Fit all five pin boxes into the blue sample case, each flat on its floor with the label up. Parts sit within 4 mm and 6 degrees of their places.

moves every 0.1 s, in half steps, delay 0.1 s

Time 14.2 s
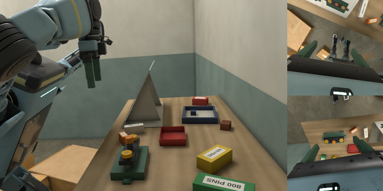C514 R461532429500600500497500600110e434499361 L441537518500600500502500400110e431506590

hold
R502504504500508500500
R505508512500520500500
R510514519500534498500
R513518527500546496500
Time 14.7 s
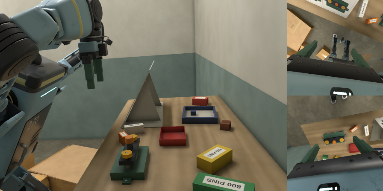C514 R462534431501600500512500599110e435499363 L441537518500600500502500400110e431506590

R513520531500554498500e520500524
R513522531500556498500
R515522529498558498500
R513520527498558496500
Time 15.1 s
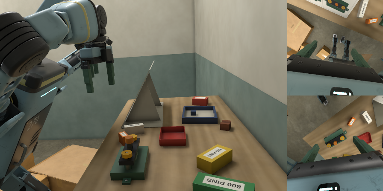C514 R465538438502600498552501586110e439498368 L441537518500600500502500400110e431506590

R513518527498558496500e520504524
R513518527500558498500
R513520527500558498500
R510520525498558498500
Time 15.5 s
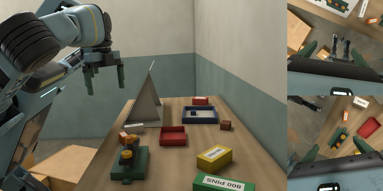C514 R467542443502600496580500560110e442498373 L441537518500600500502500400110e431506590

R510518525498560498500
R510516525498558498500e519504530
R510518525496558500500
R510518523496558500500
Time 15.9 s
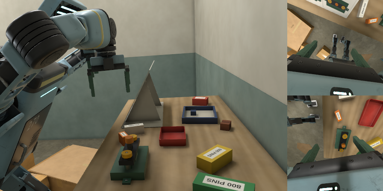C514 R469546449501600493598500519110e445497379 L441537518500600500502500400110e431506590

R510518523498558500500
R508516523498558498500
R508518523498558500500
R510516523498558500500e517510527
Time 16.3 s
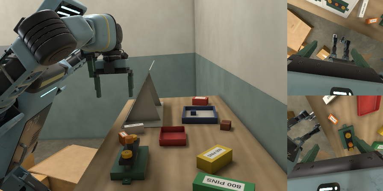C514 R472550455496600491595501468110e448496388 L441537518500600500502500400110e431506590

R510516523498558500500
R508518525498558502500
R508518525498558502500
R508518525498558502500
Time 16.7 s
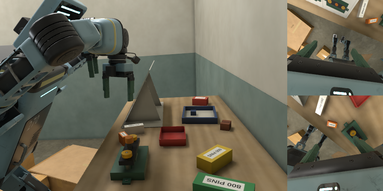C514 R473554460492599492575501434110e450497392 L441537518500600500502500400110e431506590

R508520523498558502500
R508520523498558502500
R508520523498558502500
R508520523498558502500e500494522
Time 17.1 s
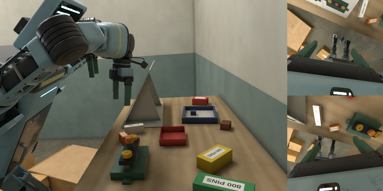C514 R476558466486599495534500406110e452498399 L441537518500600500502500400110e431506590

R508520523500558502500
R508520525500558502500
R508522523500558502500
R510522523500556502500
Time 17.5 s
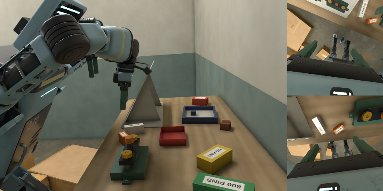C514 R477562470484599501495500400110e452497402 L441537518500600500502500400110e431506590

R510524523500558502500
R508524523500558502500
R510524523502558502500
R510526523502558502500
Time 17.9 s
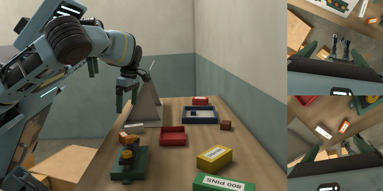C514 R479568476484598509448500415110e453498405 L441537518500600500502500400110e431506590

R510528523502556502500e508514503
R510530523502558502500
R510534521502558502500
R510534519502558502500e506512503
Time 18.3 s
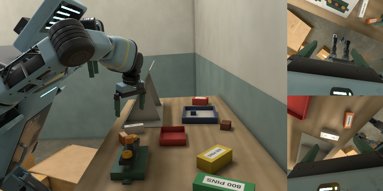C514 R482575481489598516416499445110e454499407 L441537518500600500502500400110e431506590

R508532517502554502500e506512501
R509532513504548500500
R507530511502536500500
R505528508500522500500
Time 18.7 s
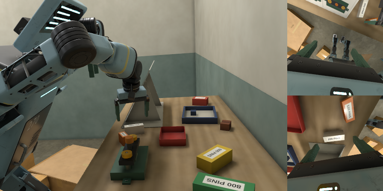C514 R483582484494598521403500476110e455501408 L441537518500600500502500400110e431506590

R503518506500512500500
R500508502
hold
R500500500
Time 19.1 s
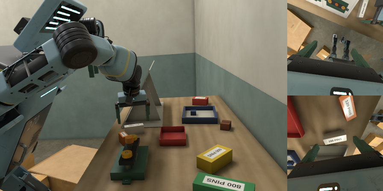C514 R484585485496598521401499484110e455501410 L441537518500600500502500400110e431506590

hold
R500508502
R500520504
R501528506
R499532508502500498500
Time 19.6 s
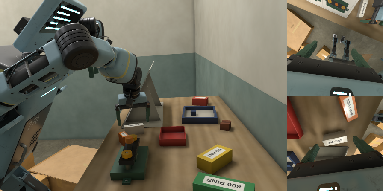C514 R484588486496598521401499484110e456502411 L441537518500600500502500400110e431506590

R499530508
R499522506
R500512502
hold
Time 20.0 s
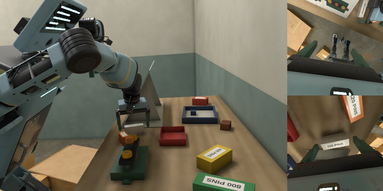C514 R484594487497597522401500484110e457505413 L441537518500600500502500400110e431506590

hold
R500500500500500500461
hold
hold
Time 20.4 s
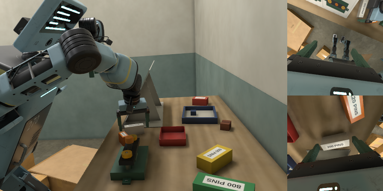C514 R484594487497597522401500484097e457505413 L441537518500600500502500400110e431506590

hold
hold
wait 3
R500482500500498500500
R500460498500494500500
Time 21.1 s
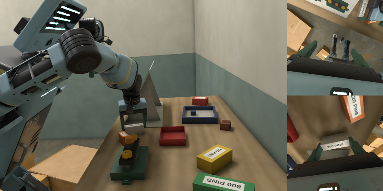C514 R484594487497597522401500484082e457505413 L441537518500600500502500400110e431506590

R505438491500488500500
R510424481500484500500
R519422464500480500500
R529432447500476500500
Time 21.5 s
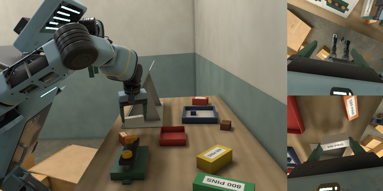C514 R485579484495597522404501474082e455501407 L441537518500600500502500400110e431506591

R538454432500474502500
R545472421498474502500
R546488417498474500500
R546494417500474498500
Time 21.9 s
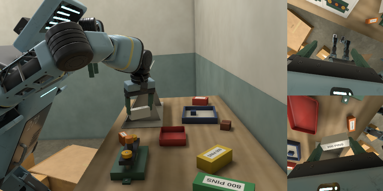C514 R493570471490597520410500457082e455502399 L441537518500600500502500400110e431506591

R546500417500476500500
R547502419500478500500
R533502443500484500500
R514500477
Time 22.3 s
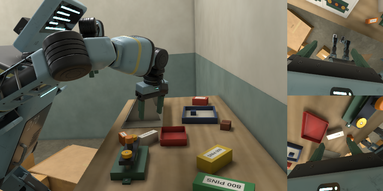C514 R503570453487597519419500441071e455508390 L441537518500600500502500400110e431506591

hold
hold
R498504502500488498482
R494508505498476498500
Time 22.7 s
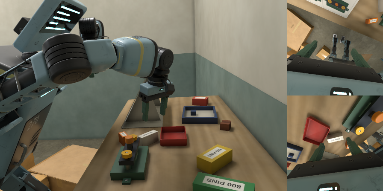C514 R505570450486597518421500438071e456509389 L441537518500600500502500400110e431506591

R491510511496462496500
R491512515495452494500
R489514515495446494500
R489514513495444494500
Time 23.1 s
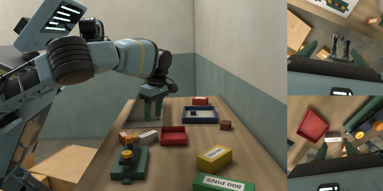C514 R503572452485598512440501420053e457510392 L441537518500600500502500400110e431506590

R491514511495444492500
R493512513497444492500
R493512513499444492500
R493514513499442492500
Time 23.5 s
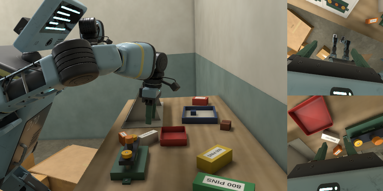C514 R501575455488599502485500401053e459512396 L441537518500600500502500400110e431506590

R493514513501442492500e500500504
R493514513501444492500
R495514513501444492500
R495518513503444492500
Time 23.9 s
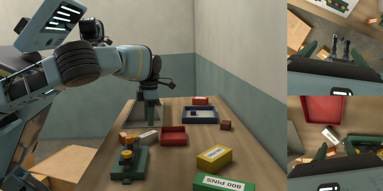C514 R500578457493600499524500403053e459513397 L441537518500600500502500400110e431506590

R495516513503450494500
R495516511504458496500
R495520511504472496500
R497520508502486498500
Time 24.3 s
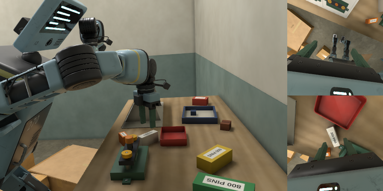C514 R498582460499600500561501421053e460516396 L441537518500600500502500400110e431506590

R498512504500494500500
R498504502500498500500
hold
hold
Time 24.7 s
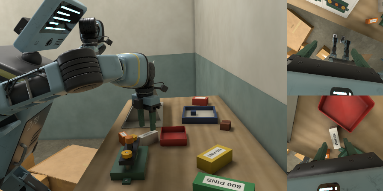C514 R498584461500600500564500424053e460517396 L441537518500600500502500400110e431506590

R500514498
R500528496
R500534498
R502534500500502500500
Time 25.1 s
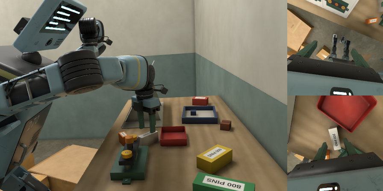C514 R498587461500600500564500423053e460518396 L441537518500600500502500400110e431506590

R500530500
R500520500
R500508500
hold
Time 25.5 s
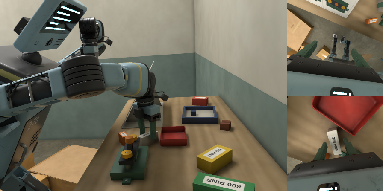C514 R498594461499600500564501423053e461522396 L441537518500600500502500400110e431506590

hold
R500500500500500500462
hold
hold
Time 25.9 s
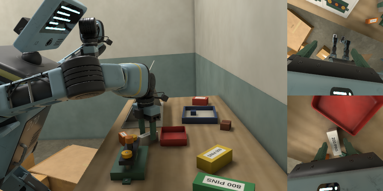C514 R498594461500600500564500423038e461522396 L441537518500600500502500400110e431506590

hold
hold
hold
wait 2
R500480500500498500500
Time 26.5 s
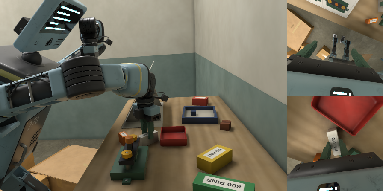C514 R498594461499600500564500423026e461522396 L441537518500600500502500400110e431506590

R500454498500494500500e492472497
R505426493500488500500e487460495
R510410483500482500500
R523414462500480500500
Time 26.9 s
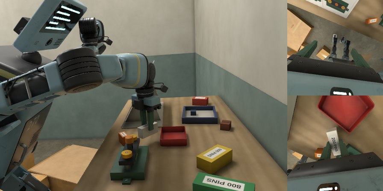C514 R499582460500600500569500427026e460517395 L441537518500600500502500400110e431506590

R533434443500478500500
R538462432500480500500
R540488432498484500500
R533500445498490500500
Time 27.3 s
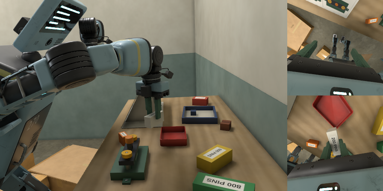C514 R507570445499600500580500440026e457513388 L441537518500600500502500400110e431506591

R523500462500496500500
R510500481
R503500494
hold
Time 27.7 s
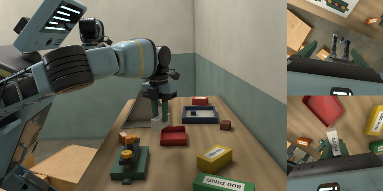C514 R510570440499600500581501441026e457514386 L441537518500600500502500400110e431506591

hold
hold
B506503505
B517508515
B529513525
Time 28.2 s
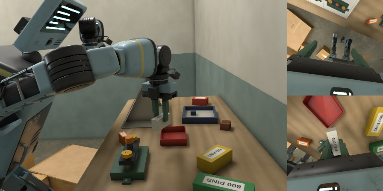C514 R511570442500600500582500442026e458514387 L441536519501600501503501400110e432506591

B540518534
B548523540
B553526545
B555527548
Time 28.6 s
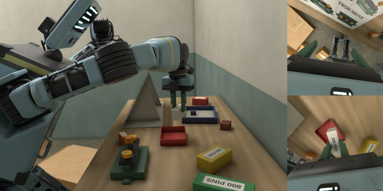C514 R533570468499600500587501451026e482514405 L455537537500600500514500401110e436506606

B555527548
B552526546
B547523541
B539519534
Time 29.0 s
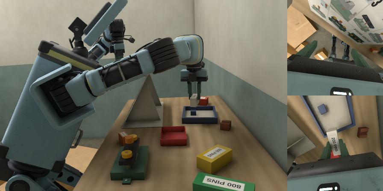C514 R555571507499600500594501465026e514514436 L468537564500600500528500404110e439506629

B529514526
B518509516
B508503506
hold
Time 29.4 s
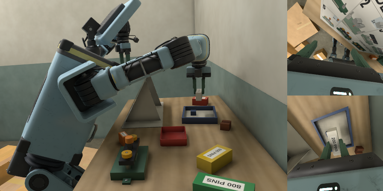C514 R563571526499600500596501471026e530514457 L473537577500600500535500406110e439506642

hold
hold
hold
hold
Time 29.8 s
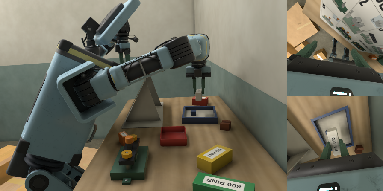C514 R563570525500600500596500471026e530514456 L472537576500600500535500406110e439506642

hold
hold
hold
hold
R491508509500498500500
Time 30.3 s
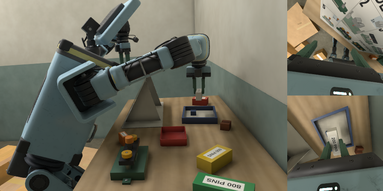C514 R563570525499600500596501471026e530514456 L472537576500600500535500406110e439506642

R478518520500496500500
R467528533500494500500
R460536540500492500500
R461540538500492500500
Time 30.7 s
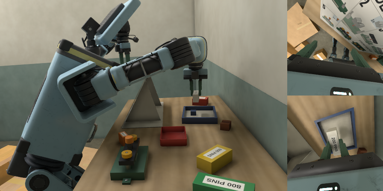C514 R559574529500600500596500474026e531516459 L472537576500600500535500406110e439506642

R467538531500494500500
R478534520
R487526513500498500500
R495514507
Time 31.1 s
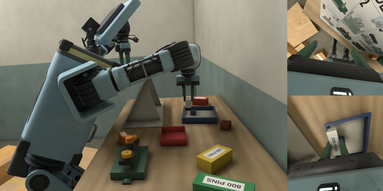C514 R552582536500600500598500478026e531519463 L472537576500600500535500406110e439506642

hold
hold
R500500498
R500504498
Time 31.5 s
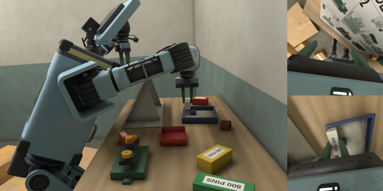C514 R551584537500600499598500479026e531520464 L472537576500600500535500406110e439506642

R500508498502500502500
R500510498
R500510500
R500510500
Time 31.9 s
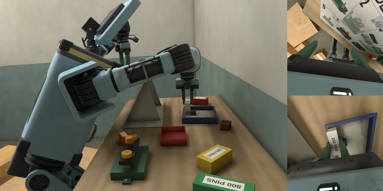C514 R551586537499600501598501479026e532521463 L472537576500600500535500406110e439506642

R500510500
R498512502
R498512502
R498510502
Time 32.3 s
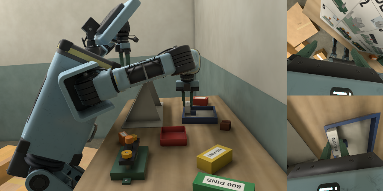C514 R551589537499600500598501479026e532523464 L472537576500600500535500406110e439506642

R500510502
R500510502
R500510502
R500508500
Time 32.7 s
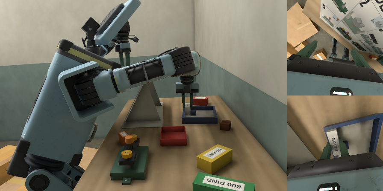C514 R551591537499600500598501479026e532524464 L472537576500600500535500406110e439506642

hold
hold
R500502500500500500510
hold
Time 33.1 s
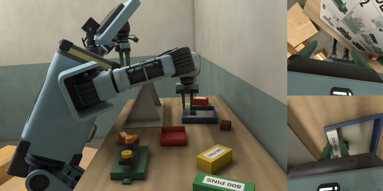C514 R551592537499600500598501479034e532524464 L472537576500600500535500406110e439506642

hold
hold
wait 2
R500478500
R499456494500504500500e493470491
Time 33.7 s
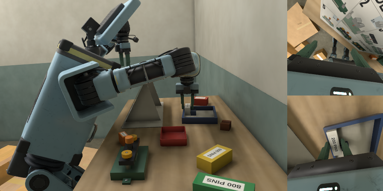C514 R551590537499600500598501479036e532523464 L472537576500600500535500406110e439506642

R499448464500512500500
R496452432500522500540
R495464408500528500540
R494480396500530500538
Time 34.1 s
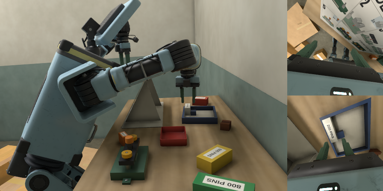C514 R550581527499600501594501467050e531517456 L472537576500600500535500406110e439507642

R496492392500532500500
R496496392498534500500e477496404
R494498392498536502500e469496402
R494500392500536502500
